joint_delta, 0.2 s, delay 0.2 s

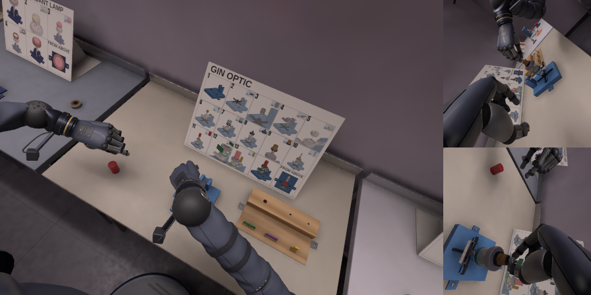R joints 44 11 -63 119 -158 87 172, 450 69 1043, 49 -17 -85, 26 96 -5, 1, tips 15 35 125, 16 58 126, 6 43 69, -10 41 61, -21 40 55. L joints 89 95 -116 112 157 -39 -115, 410 324 1032, 38 -32 -87, -20 89 -41, 22, tips 15 -22 124, 15 -72 125, 7 -44 74, -10 -40 66, -22 -40 59. Torso joints 804. Camera 216 -89 1647, 53 22 -82, 53 -84 12

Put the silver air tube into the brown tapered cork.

R494503497498495492499499t501506498i502493498m500500500r500499501l500500500 L500500500500500500500501t500500500i500500500m500500500r500500500l500500500
